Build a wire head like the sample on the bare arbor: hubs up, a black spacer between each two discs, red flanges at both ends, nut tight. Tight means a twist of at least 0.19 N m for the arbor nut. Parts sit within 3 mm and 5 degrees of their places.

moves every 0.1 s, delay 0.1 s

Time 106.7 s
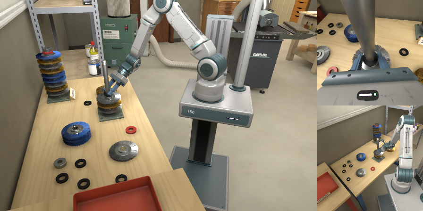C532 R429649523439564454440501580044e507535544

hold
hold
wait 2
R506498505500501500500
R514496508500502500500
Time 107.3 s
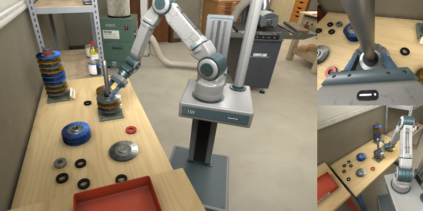C532 R429651523439564454440501580070e506536544

R528492507501504499500
R538490498501506499500
R538489480501506499500e521476485
R528491463501504498500e513480478
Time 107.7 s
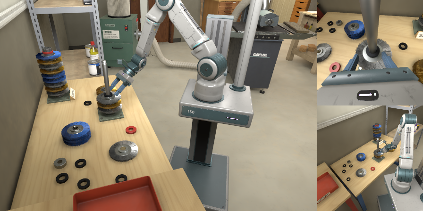C532 R436649525437565457443500582070e512531543

R509496450501501498500e499487472
R492500446501500498500e488495470
R478504447e480503472
R470506452501500499500e476508474
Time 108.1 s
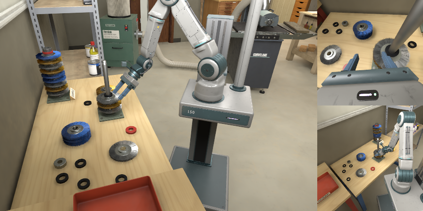C532 R444646508437567461447500585070e513525533

R464509456e473513476
R460510460500500500500e472517477
R457512464
R455513467499501501500
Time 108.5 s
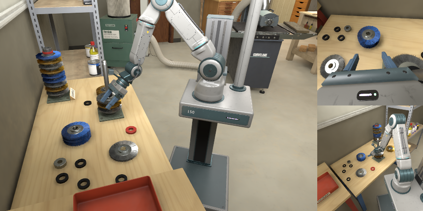C532 R430649490438568461447500585070e502530523

R453515469499501502500
R453516471499502502500
R454515473499502502500
R458513475499502502500e477529483
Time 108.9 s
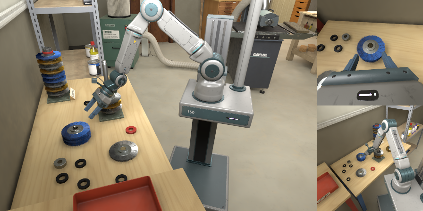C532 R412655477436566461448501586070e491541515

R467510481499502502500e483523487
R479507489e490515491
R490503495500501501500e495507495
hold
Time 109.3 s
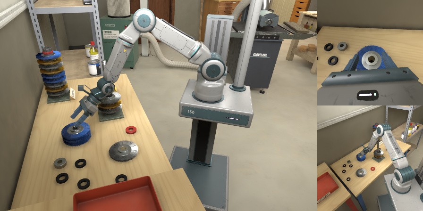C532 R398660468434565462450501587070e484550509

hold
hold
hold
R500509500
R500518501
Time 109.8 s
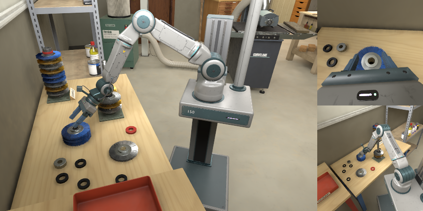C532 R397660468434564462451500587070e483551509

R500521500
R500517501
R500511500
R500507500
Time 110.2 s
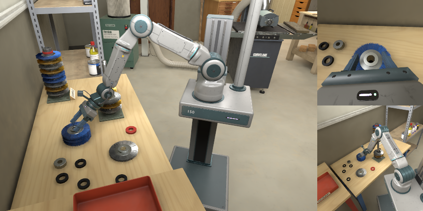C532 R397667468434564462451500587070e480555507

hold
hold
R500500500500500500460
hold
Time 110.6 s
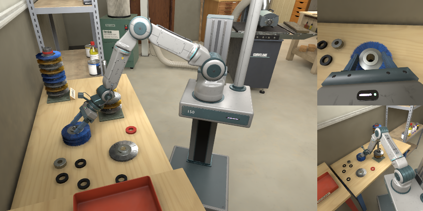C532 R397669468433564462451500587070e480557507

hold
hold
R501499501500500500490
R505494503500501501490
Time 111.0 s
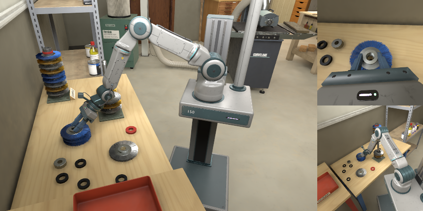C532 R397669468434564462451500587044e480557507

R510486505500501501490
R519474509500502501500
R527464513499503501500
R533457516499503501500e531457509
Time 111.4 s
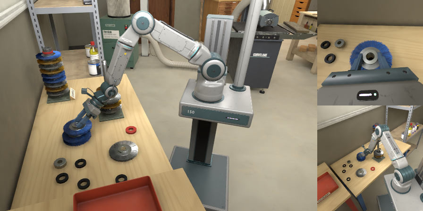C532 R402662471432564464453500588044e483551507

R535454517499502501500
R534454519499502502500
R533453519499501502500
R531453520499500502500
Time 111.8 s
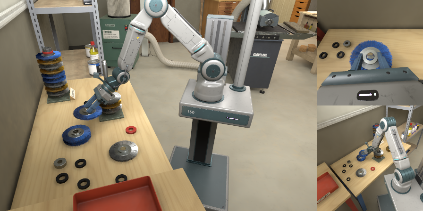C532 R416644478429562465456500590044e497533510

R529451521499500502500
R527450520499500502500e551467515
R524448519499500502500
R520447519
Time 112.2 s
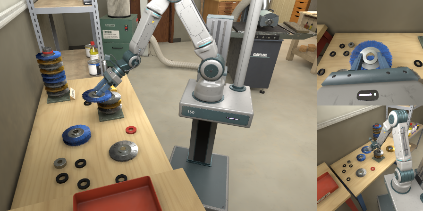C532 R428625486428560465456500590044e516519515

R517447518499500501500
R512450516
R507454516500501501500
R502459519
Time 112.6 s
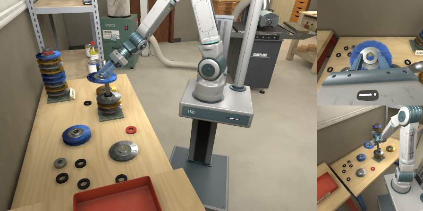C532 R434605493427559464456500590044e537509515

R499463524500501500500
R496471536501500498500
R492480546501500497500
R489493552502499496500
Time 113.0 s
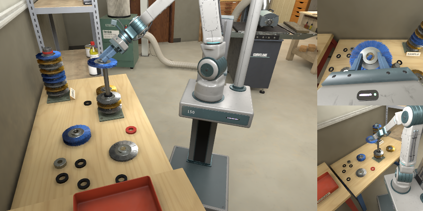C532 R434592504428560465457500590044e547506512

R488503551502499496500
R491508538
R495508525501499498500
R498504511
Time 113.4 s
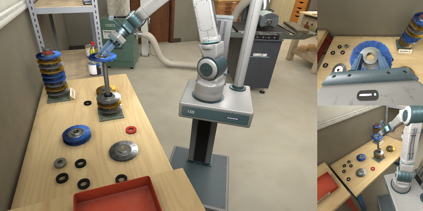C532 R429593522431564465455500590044e541508519

hold
R500500500
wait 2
R501500500
R503501501
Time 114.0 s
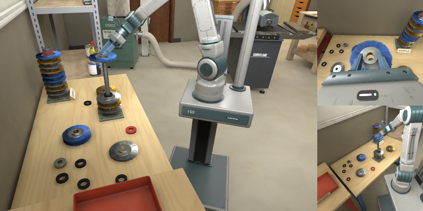C532 R429593524432565465455500589044e540509520

R503504501
R501506501
R500511500e497503508
R500514499
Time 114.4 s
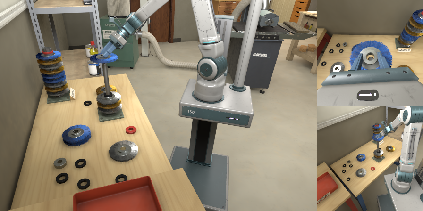C532 R430595524432565465455500589044e539509521

R500519500
R500522500
R500528500
R500532500
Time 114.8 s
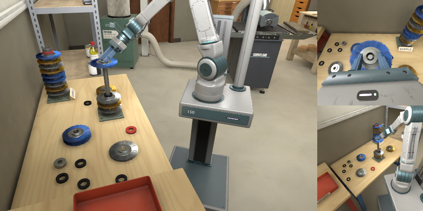C532 R430602524432565465455500589044e536511525

R500539500
R500543500
R500545500
R500545500e477521526
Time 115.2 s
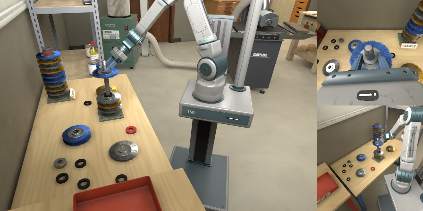C532 R430617524432564465455500589044e529516532

R500544500
R500542500
R500538500
R500531500
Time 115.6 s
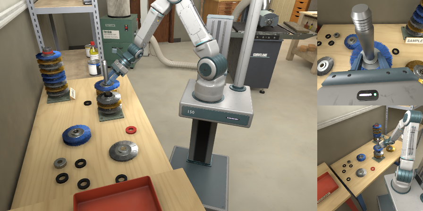C532 R430635524432564465455501589044e519525541

R500523500
R500516500500500500526
R500508500
hold
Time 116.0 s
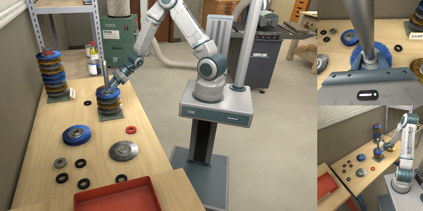C532 R429645524432564465455500589049e512531544

hold
hold
hold
R507498502500501500500
R516496504
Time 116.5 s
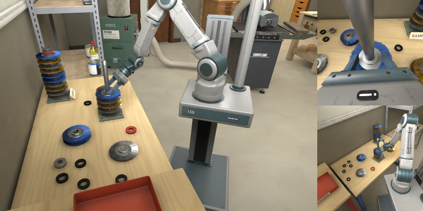C532 R429646524432564465455500589070e512531544

R530491499e519484496
R539487489501499499500e524479489
R534487469501498498500e518478479
R521490452501496498500e507483473
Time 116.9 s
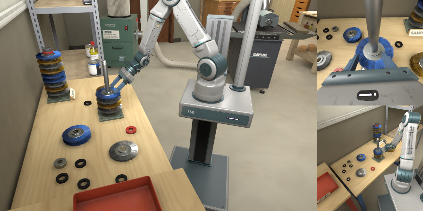C532 R438643524431564466456500590070e518526542

R504496442501494498500
R492500441501493498500
R484505442500493498500
R479509444500493499500e474511480
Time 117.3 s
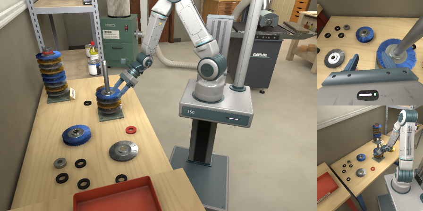C532 R445640506435567463451500587070e518521531

R478513445500493499500e470515481
R478515446500493500500e469517478
R479519446500494500500e468520474
R480522448500495500500e468523471
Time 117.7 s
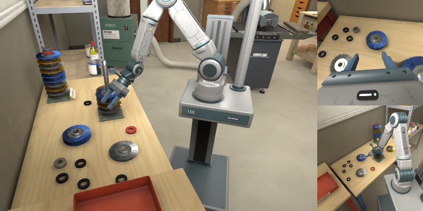C532 R435645480441568456441501581070e506527522

R482524448500495500500e469524469
R482524449500495501500e471526467
R483525448500496501500e473528466
R483525449499496502500
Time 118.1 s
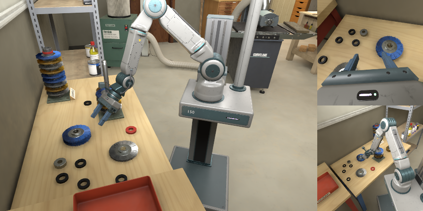C532 R427654459444568452435501576070e494537510

R484525449499497502500e480529460
R484525449499497502500e484529455
R485524449499497501500e487529458
R486523453498497501500
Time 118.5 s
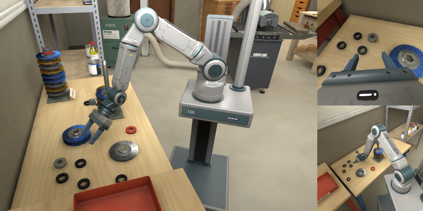C532 R421665439445566449432500573070e485548495

R490518465
R494511477499499501500e498514475
R497504490
R499501496500500501500
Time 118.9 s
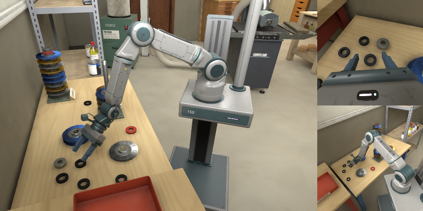C532 R416672424446565446430501571070e482558483

hold
hold
hold
R500510501
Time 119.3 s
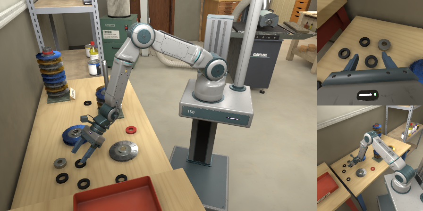C532 R416672423446564446430500571070e482558480

R500519501
R500523500
R500518500
R500511500
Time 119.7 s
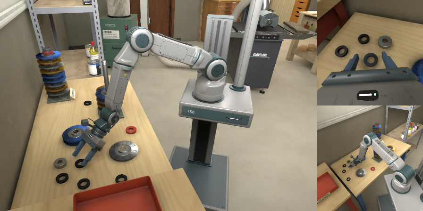C532 R416678423446564446430500571070e480563479

R500507500
hold
hold
hold
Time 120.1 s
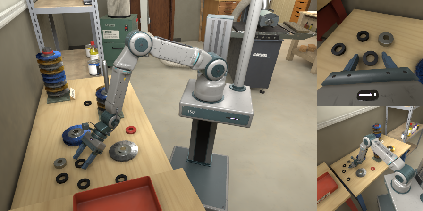C532 R416682423446564446430500571070e479566478

R500500500500500500460
hold
hold
hold
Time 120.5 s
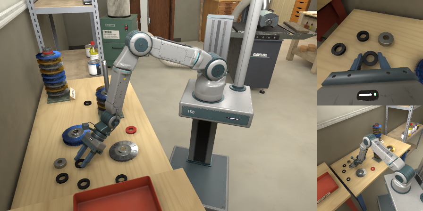C532 R416682423445564446430500571046e479566478

R501497503500500500490
R503492509500500500490
R506482519499499501490
R510472529e506472529
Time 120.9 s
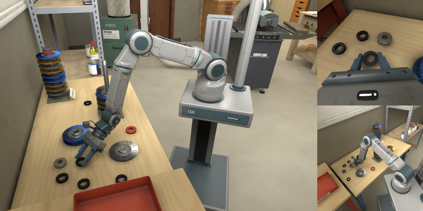C532 R416680425445564446430500571046e480564479

R513464537499498501500
R513460541499498501500
R513459542499498501500
R513458542499498500500
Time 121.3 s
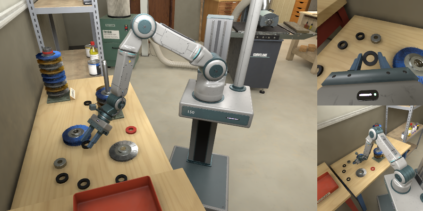C532 R421668438446563444428500570046e483552492

R512457541499498500500
R511456541499498500500
R510456540e532467538
R509455540e535468536
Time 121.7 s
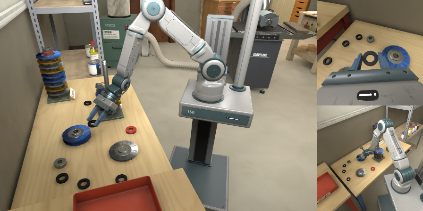C532 R426649456447562442426500568046e493537507

R509454539e538469529
R508454538500501500500e541471522
R507454537
R506453538501502499500
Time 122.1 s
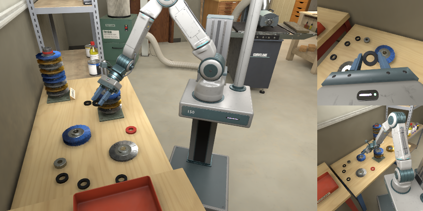C532 R430630472446562442427500568046e508524519

R505453538501502499500
R504454539501502500500
R502456541500502500500
R500457543500502500500
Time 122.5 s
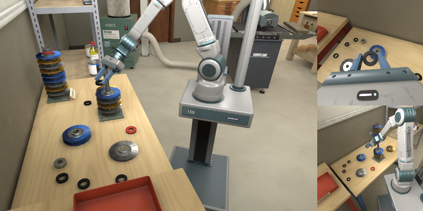C532 R432612487445563445429500570046e525515519

R498461545500502499500
R496465548
R495475551
R494486554501501500500
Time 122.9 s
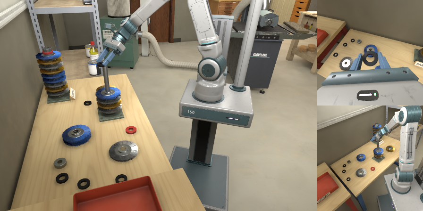C532 R431598503445563446430501572046e534511519

R495497547
R496503534
R498505518
hold
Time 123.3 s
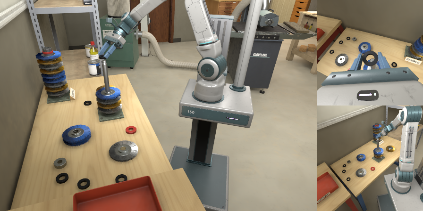C532 R429596522445564447431500572046e531513524

hold
hold
R500500500
hold
R500502500
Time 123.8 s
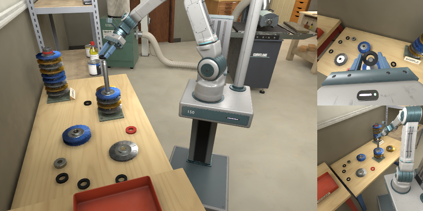C532 R429596523444564447431500572046e531513525

R500505499e499501505
R499509499
R500512500500500499500
R500516500
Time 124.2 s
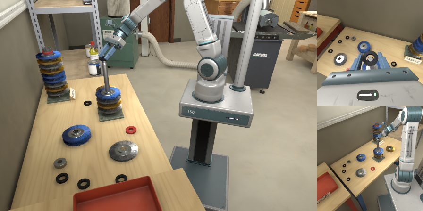C532 R429599523444564447431500572046e530514526

R500519500
R500523500
R500526500
R501532500
